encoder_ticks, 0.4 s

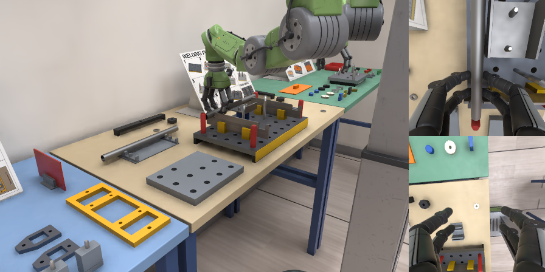R joints 66 -18 89 35 129 136 -114, 254 -585 1050, 0 0 -100, -100 6 0, 87, tips 18 -52 147, 18 52 147, -18 52 147, -18 -52 147. L joints -28 -12 69 42 44 -119 69, 462 -27 959, 0 -7 -100, -100 0 0, 17, tips 18 16 147, 18 -17 146, -18 -17 146, -18 16 146. Torso joints 840. Base. Camera -209 883 1322, 58 -72 -38, -78 -63 -1
2797,1848,3064,2450,3512,3599,751,87,18,-52,147,18,52,147,-18,52,147,-18,-52,147,1725,1912,2828,2527,2548,689,2835,17,18,16,147,18,-17,146,-18,-17,146,-18,16,146,840,0,0,2048

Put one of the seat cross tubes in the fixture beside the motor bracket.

2797,1848,3064,2450,3512,3599,751,88,18,-52,147,18,52,147,-18,53,147,-18,-52,147,1726,1911,2828,2529,2550,692,2833,25,18,21,147,18,-22,146,-18,-22,146,-18,21,146,840,0,0,2048
